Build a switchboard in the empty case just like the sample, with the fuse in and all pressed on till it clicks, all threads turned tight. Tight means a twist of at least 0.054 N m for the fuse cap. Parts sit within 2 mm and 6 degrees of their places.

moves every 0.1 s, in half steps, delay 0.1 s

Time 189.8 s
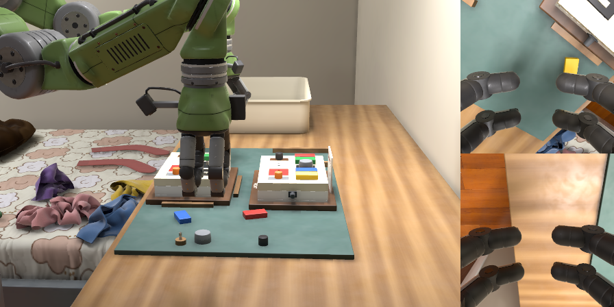C515 R492568452500600500508500600023t518480630i518520630m482520631r482480631e426527486 L494575605500600500414500449028t519522631i518478631m482478631r482522631e417521601

B476500500
B462500500
B460500501
B468500501
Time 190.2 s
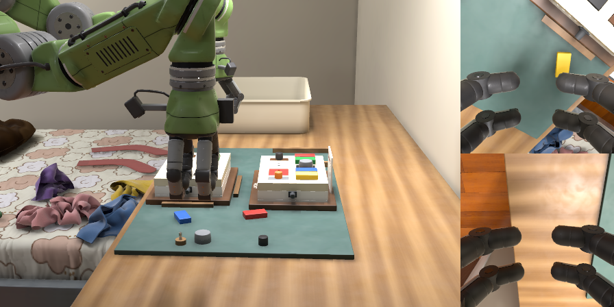C515 R485569453499600500508500600023t518480630i518520630m482520631r482480631e417527486 L487576605499600500414499450028t519522631i518478631m482478631r482522631e408521601

B484500500
hold
hold
hold
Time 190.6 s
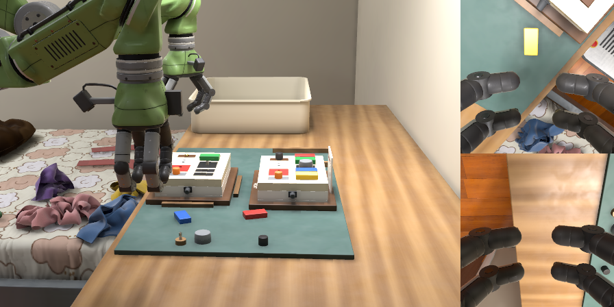C515 R473567453501600500508500600023t518480630i518520630m482520631r482480631e410527487 L474574606501600500414501449028t519522631i518478631m482478631r482522631e401521602

hold
hold
hold
hold
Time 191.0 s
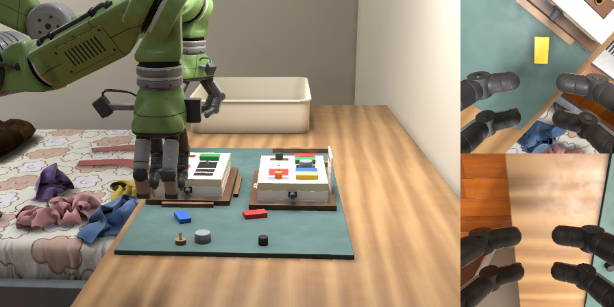C515 R477569453499600500508500600023t518480630i518520630m482520631r482480631e410527487 L479575606500600500414500449028t519522631i518478631m482478631r482522631e401521602

hold
hold
hold
L498512500
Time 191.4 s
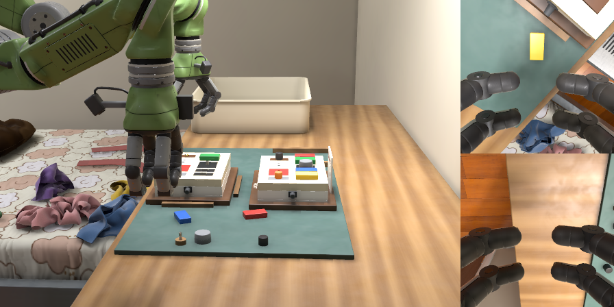C515 R475568453500600500508500600023t518480630i518520630m482520631r482480631e410527487 L477575606500600500414500449028t519522631i518478631m482478631r482522631e401521602

L494528501
L496552500500500500500
L500570500
L502576500
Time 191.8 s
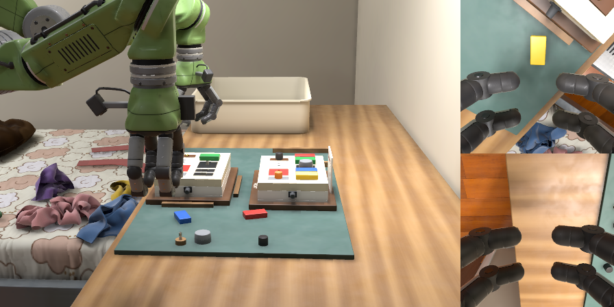C515 R475568453500600500508500600023t518480630i518520630m482520631r482480631e410527487 L478581606500600500414500450028t519522631i518478631m482478631r482522631e401523602

L502570502
L500554502
L496538500
L496518500
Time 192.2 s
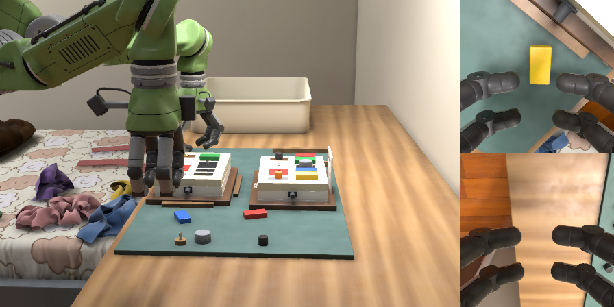C515 R476568453500600500508500600023t518480630i518520630m482520631r482480631e410527487 L478596606499600500414499449028t519522631i518478631m482478631r482522631e402528602

hold
hold
hold
L498510500
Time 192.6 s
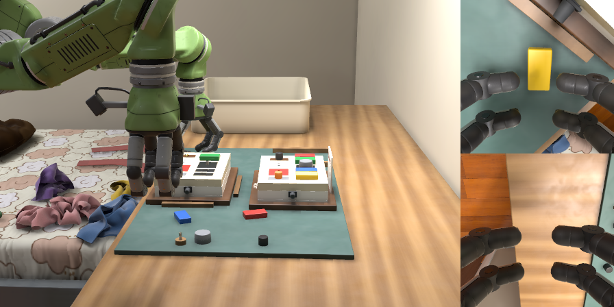C515 R475568453500600500508500600023t518480630i518520630m482520631r482480631e410527487 L478598606500600500414500450028t519522631i518478631m482478631r482522631e401529602

L498520498
L496524498500498500500
L498518498
L496512500
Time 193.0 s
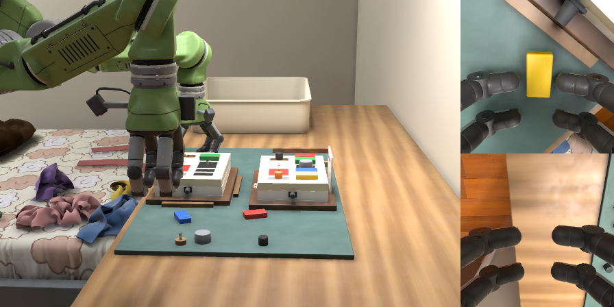C515 R476568453500600500508500600023t518480630i518520630m482520631r482480631e410527487 L478601605500600500414500449028t519522631i518478631m482478631r482522631e401530602

hold
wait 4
L498498500
hold
hold
